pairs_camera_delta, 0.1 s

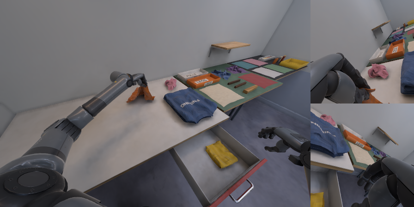R 491 170 470, 5 56 83, 16 -82 55, 35, tips 17 21 123, 26 73 124, 6 73 124, -15 72 121. L -74 -135 774, 41 48 78, -40 86 -32, 0, tips 16 -40 123, 24 -50 125, 6 -48 125, -13 -48 121. Base. Head 17 40. Camera 1379, 0 -77 -64

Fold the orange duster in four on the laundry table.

R: position x=+0 y=+0 z=+0 grip=+1 thumb thumb_x=+0 thumb_y=+0 thumb_z=+0 index index_x=+0 index_y=+0 index_z=+0 middle middle_x=+0 middle_y=+0 middle_z=+0 ring ring_x=+0 ring_y=+0 ring_z=+0 | L: position x=+0 y=-7 z=-41 rotation rx=-2.5 ry=+2.0 rz=-1.7 grip=+1 thumb thumb_x=+6 thumb_y=-36 thumb_z=-20 index index_x=-2 index_y=+23 index_z=-12 middle middle_x=+0 middle_y=+12 middle_z=-7 ring ring_x=+0 ring_y=+0 ring_z=+0 | base forward=+0 left=+0 turn_left=+0.0 | head pan=-0.1 tilt=+0.1
